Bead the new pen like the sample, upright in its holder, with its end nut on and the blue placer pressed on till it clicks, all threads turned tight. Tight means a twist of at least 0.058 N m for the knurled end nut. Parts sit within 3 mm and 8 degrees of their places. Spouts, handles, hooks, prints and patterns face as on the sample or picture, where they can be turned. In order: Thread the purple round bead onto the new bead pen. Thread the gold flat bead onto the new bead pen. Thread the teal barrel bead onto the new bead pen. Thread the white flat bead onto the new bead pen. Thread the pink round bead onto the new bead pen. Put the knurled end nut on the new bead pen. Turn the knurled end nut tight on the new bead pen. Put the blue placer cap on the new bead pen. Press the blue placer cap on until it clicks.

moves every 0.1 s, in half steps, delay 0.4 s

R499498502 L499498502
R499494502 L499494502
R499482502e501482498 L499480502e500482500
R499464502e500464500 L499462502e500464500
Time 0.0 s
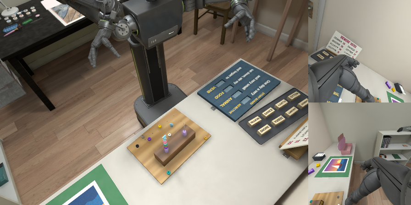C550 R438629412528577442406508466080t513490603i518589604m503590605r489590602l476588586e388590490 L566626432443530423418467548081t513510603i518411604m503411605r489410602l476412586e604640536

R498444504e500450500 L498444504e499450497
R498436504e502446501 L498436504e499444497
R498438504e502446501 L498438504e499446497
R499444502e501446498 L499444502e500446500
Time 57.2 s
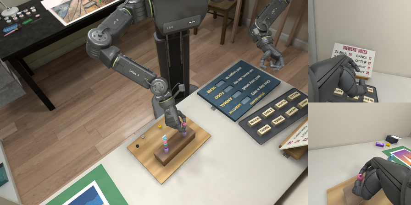C550 R509692372553585502487510401006t515525590i515551592m506537555r492535550l482534545e430622430 L600667417461556427415509552012t514478590i514443592m505464562r492466556l482467550e640636522

R401508517499502502500t499497500i499506500m500500503r500500502l500500501
R384520520496504503500t499499500m500500505r500500503
R377530521496506505500m500500505l500500501
R375536520495508506500m500500504l500500501
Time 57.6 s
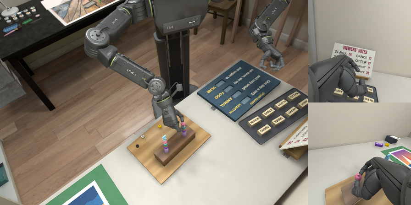C550 R504691373553585502487510401010t515522591i515553592m506537555r492535550l482534545e424621433 L600667417461556427415509552012t514478590i514443592m505464562r492466556l482467550e640636522

R378542519492510507500r499500502l500500501
R381548521491512509500l500500501
R390558521489512513500l500500501
R401564521489514513500l500500501
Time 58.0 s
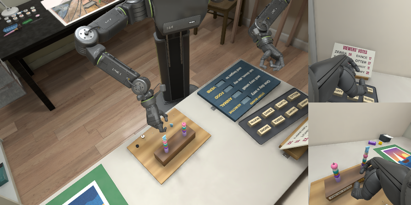C550 R482696376551586498484507402014t514521591i514559592m506537561r492535553l482534547e410625443 L600667417461556427415509552012t514478590i514443592m505464562r492466556l482467550e640636522

R424564519489514513500r500499501l500500501
R446558516489512510500
R468546511491510509500
R482534509
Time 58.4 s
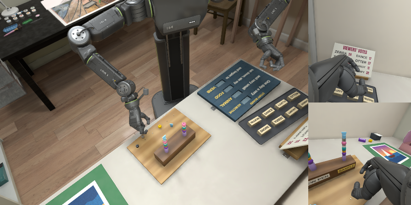C550 R465704379546588491478501403014t514521591i514559592m506537562r491535554l482534548e401630453 L600667417461556427415509552012t514478590i514443592m505464562r492466556l482467550e640636522

R493520505496504503500
R497512505l500499501
R500506504499502502500
hold
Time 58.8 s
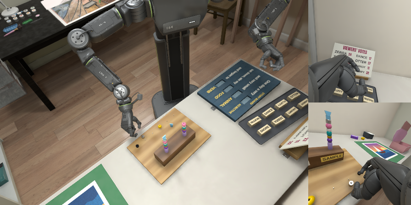C550 R455714381540590483471494405014t514521591i514559592m506537562r491534555l482534548e400635455 L600667417461556427415509552012t514478590i514443592m505464562r492466556l482467550e640636522

Rl501500501
hold
hold
hold
